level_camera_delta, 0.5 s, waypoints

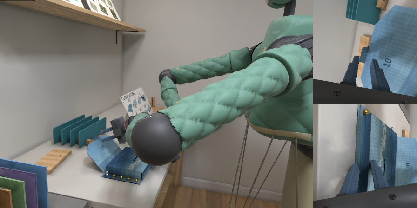R 4 482 973, -78 60 -16, -59 -80 -11, 25. L -223 395 1039, -87 44 22, 42 90 -11, 24. Base. Camera 517, 1 22 98, 100 -5 0

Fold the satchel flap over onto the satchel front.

R499505501500500498499 L517492495500500500500
